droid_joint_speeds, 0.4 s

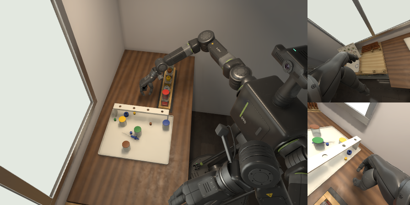R joints 75 90 -100 91 101 -27 6, 416 -524 110, 3 23 -97, 99 -15 -1, 12, tips 15 26 123, 16 63 124, 6 43 73, -10 40 65, -21 40 59. L joints 109 39 -54 87 73 -113 40, 479 234 560, 0 0 -100, -100 0 0, 96, tips 15 12 123, 21 -106 124, 4 -106 125, -13 -107 122, -28 -104 102. Torso joints 353. Base. Camera 618 339 1154, -17 -59 -79, -96 28 0

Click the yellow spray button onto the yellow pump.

[-0.17, -0.52, 0.03, -0.17, -1.51, 0.10, 2.26, 0.82, 0.000, -0.003, 0.004, -0.002, 0.016, 0.004, 0.000, 0.000, 0.000, 0.000, 0.000, 0.000, 0.000, -0.001, 0.002, 0.00, 0.00, 0.00, 0.00, 0.00, 0.00, 0.00, 0.00, 0.000, 0.000, 0.000, 0.000, 0.000, 0.000, 0.000, 0.000, 0.000, 0.000, 0.000, 0.000, 0.000, 0.000, 0.000, 0.000, 0.000, 0.000, 0.000]
